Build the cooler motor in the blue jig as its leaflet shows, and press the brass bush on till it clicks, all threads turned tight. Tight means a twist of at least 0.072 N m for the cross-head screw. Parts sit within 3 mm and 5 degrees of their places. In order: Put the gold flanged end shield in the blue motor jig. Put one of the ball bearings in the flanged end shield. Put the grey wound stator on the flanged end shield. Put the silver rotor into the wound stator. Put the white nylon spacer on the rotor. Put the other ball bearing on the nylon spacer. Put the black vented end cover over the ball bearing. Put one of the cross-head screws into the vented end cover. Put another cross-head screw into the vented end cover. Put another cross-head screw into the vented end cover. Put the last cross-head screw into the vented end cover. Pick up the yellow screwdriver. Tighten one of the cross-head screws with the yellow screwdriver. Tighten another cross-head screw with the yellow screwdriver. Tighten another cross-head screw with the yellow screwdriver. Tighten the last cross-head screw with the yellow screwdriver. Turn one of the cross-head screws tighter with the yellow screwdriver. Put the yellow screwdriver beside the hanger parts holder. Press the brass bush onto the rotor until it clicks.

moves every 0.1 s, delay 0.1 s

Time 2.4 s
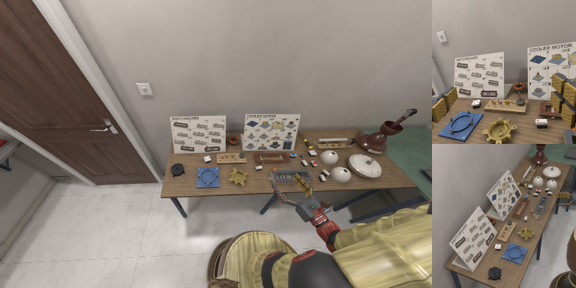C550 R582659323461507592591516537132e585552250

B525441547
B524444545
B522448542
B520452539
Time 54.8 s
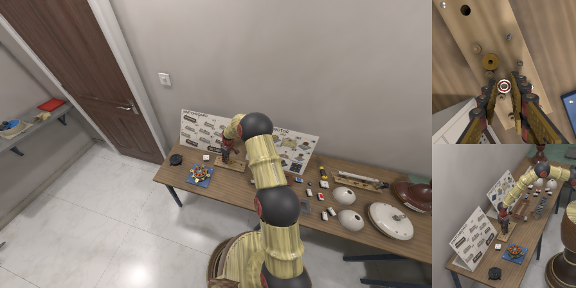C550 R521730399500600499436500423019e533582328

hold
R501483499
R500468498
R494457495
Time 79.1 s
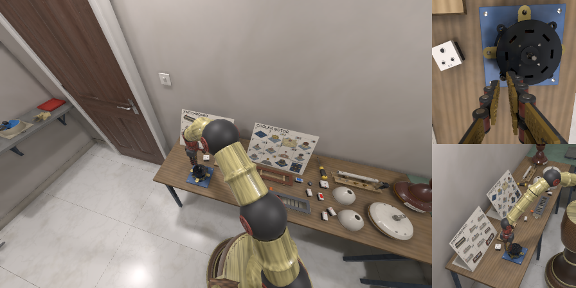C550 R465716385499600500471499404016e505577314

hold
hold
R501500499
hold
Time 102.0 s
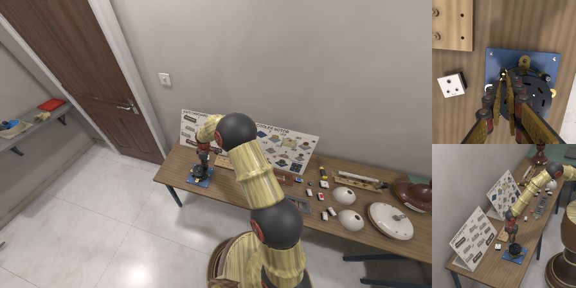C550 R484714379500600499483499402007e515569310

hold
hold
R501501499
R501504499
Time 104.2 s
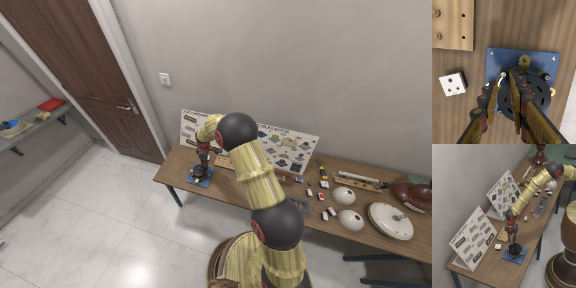C550 R484711378500600500483500402018e516567309

R516486494499511499500
R529495493499518498500
R541499493499525498500
R549498493499530497500
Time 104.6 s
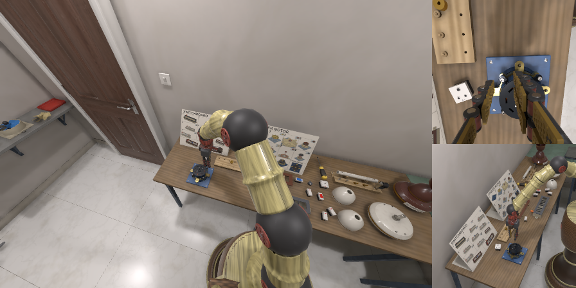C550 R491704377501600499467500405034e520562306

R552497494498533497500
R553497494498533497500
R553498495498533497500
R553498496497533497500
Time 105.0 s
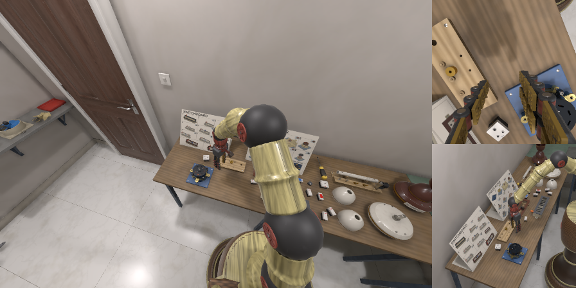C550 R512704374503600496427499431048e529559305

R553498497497533498500
R553499497497533498500
R554499497497533498500
R554498497497533499500
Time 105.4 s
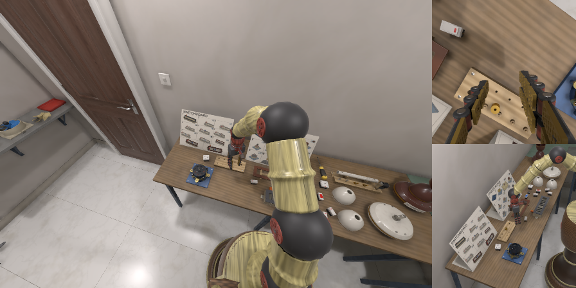C550 R535704373502599490403499476048e541559307

R554498497497533499500
R554499497497532499500
R554499498497532500500
R554499498497532501500
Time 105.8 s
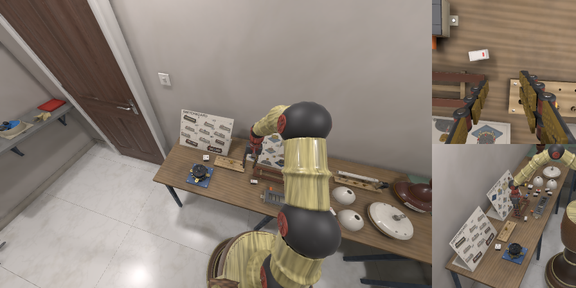C550 R559704372496599486403500526048e555560308

R554499498498533501500
R553500497498533501500
R553500497498532501500
R553500498498532501500
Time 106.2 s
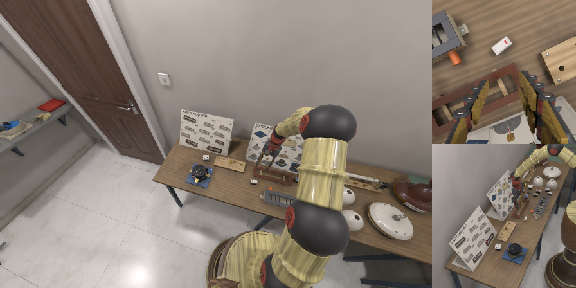C550 R582705371486598486428499570048e570562308

R553500498498532502500
R553501497499532502500
R553500497499533502500
R552500497500533502500
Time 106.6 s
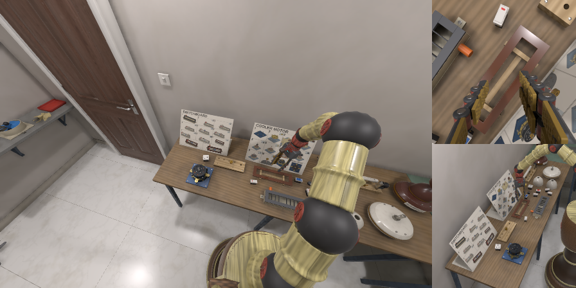C550 R605705370476597493470500595048e585566306

R552500497500533502500
R551501497500533502500
R551501498501533502500
R551502498501532502500
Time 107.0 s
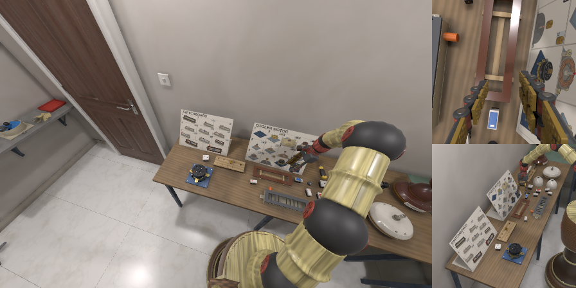C550 R629706369471596506521500598048e599570302

R551501498502532501500
R550502498502533501500
R550502498502533501500
R550504499503533501500
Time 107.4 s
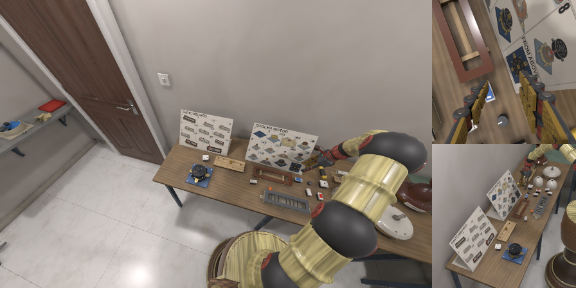C550 R651708368475594521565500576048e610575297

R550504500503533500500
R549505500503533500500
R549506501504533500500
R547509501503533500500
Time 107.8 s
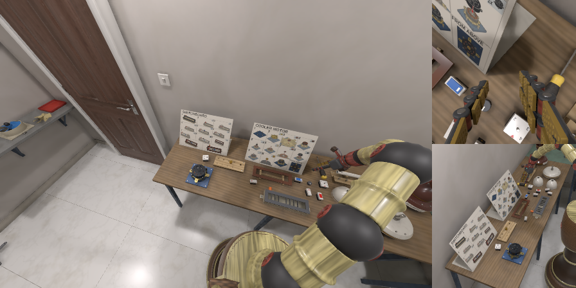C550 R674710368487593535594501535048e618579293

R541510503503529499500
R532511505503524498500
R520512505502518498500
R510511504501511498500
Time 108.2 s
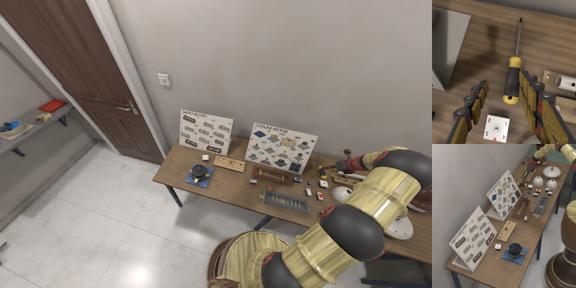C550 R692716369503591541600501492048e623586292

R503506502500506498500
R500501501
R498498500
hold
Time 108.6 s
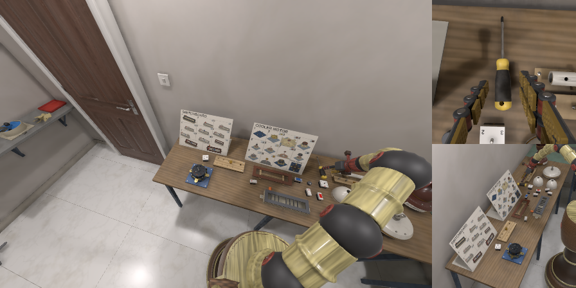C550 R696720370509591541598500480048e624588293

R499498499501500500500
hold
hold
hold
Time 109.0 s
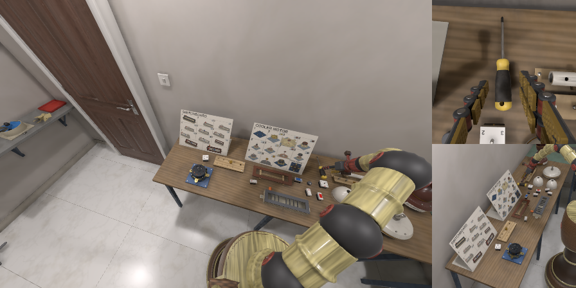C550 R696720370509591542598500480048e624588293

hold
R497498500
hold
hold
R498497499
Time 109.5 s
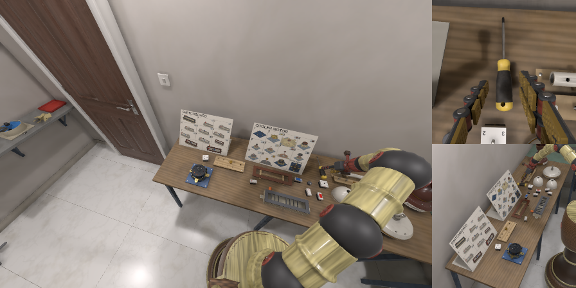C550 R695720370509591542598500480048e624588293

hold
hold
R498509497500501500500
R498519496500502500500
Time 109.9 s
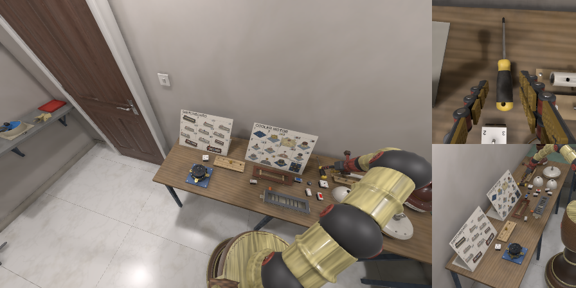C550 R695720370509591542598500480048e624588293

R498522496
R499518498500501500500
R499516498
R498514499
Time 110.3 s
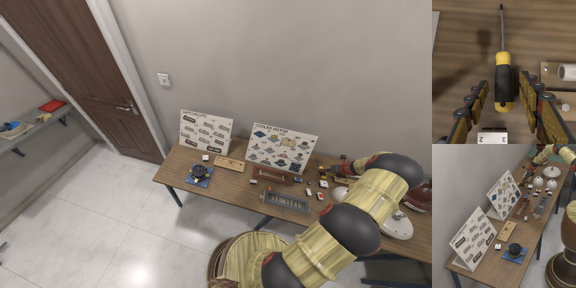C550 R695730369509591541598500478048e626593295

R498508499
hold
hold
R499497499500500500480
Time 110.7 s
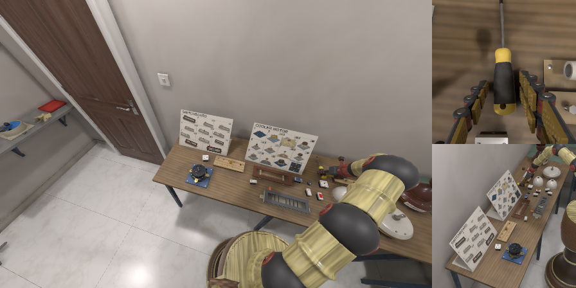C550 R695733369509591541598500478048e627597295

hold
hold
hold
hold
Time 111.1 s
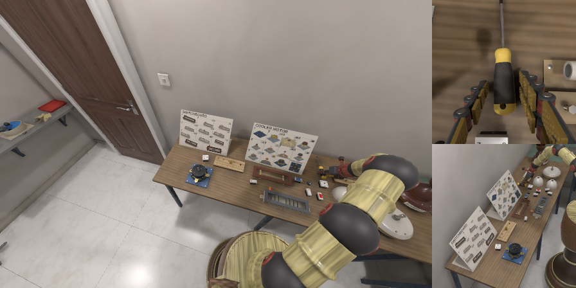C550 R695733369509591541598500478046e627597296

hold
hold
hold
hold
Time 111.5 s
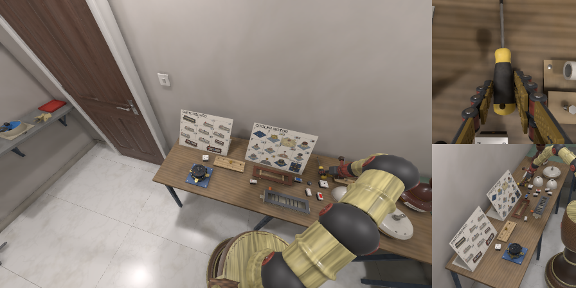C550 R695733369509591541598500478033e627597296

R499498499500500499495
hold
hold
hold
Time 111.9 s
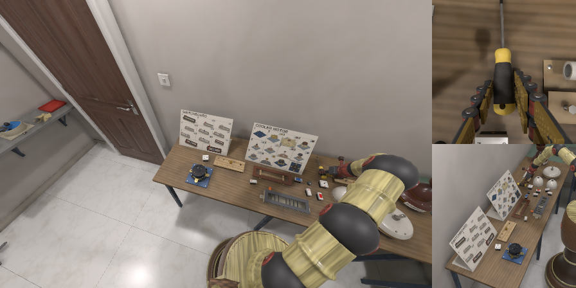C550 R695733369510591541598500478032e627596296

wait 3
R499484499495500502500
R498470498489500503500
R499461498486497502500
R499463497484494502500
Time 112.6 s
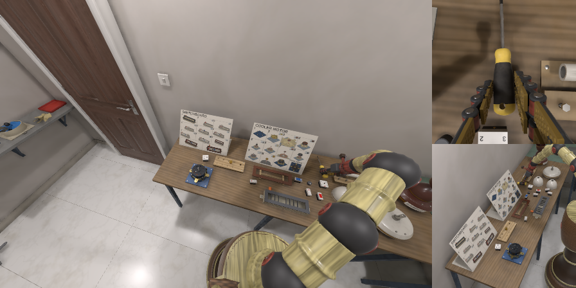C550 R694727369507594534598501478032e625593297

R500470497485491502500
R500479497487487501500
R500483498488485500500
R499482498488485500500
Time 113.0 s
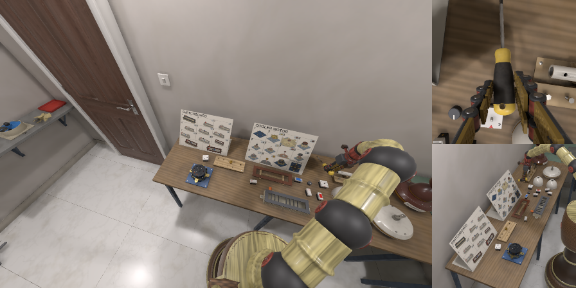C550 R695715368501599514600500492032e624592300

R498482498489485499500
R498483498489485498500
R498484498489485498500
R497485499489485498500
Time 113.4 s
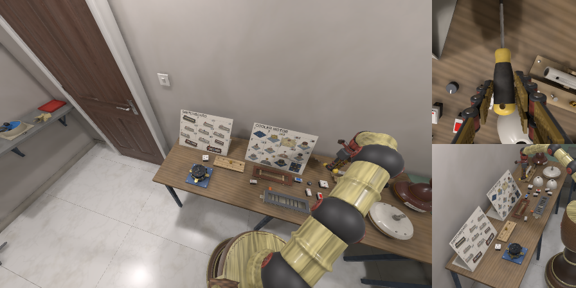C550 R695709368501600497599499515032e622595305

R498485498489485497500
R497486498489485496500
R497486498489486495500
R497486498489486495500
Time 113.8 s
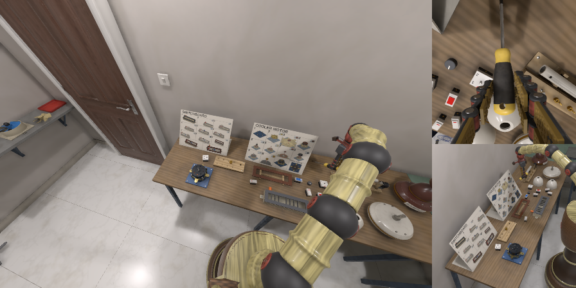C550 R694703367508598481593500537032e619597309

R497487497490485494500
R497488497491485493500
R497488497491485493500
R496489497491485493500
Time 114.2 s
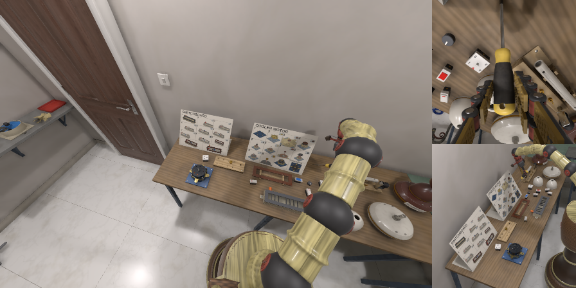C550 R694699366522593469583499556032e613595313

R496490497491485492500
R496491497492485492500
R497491497493486491500
R497492496493486491500
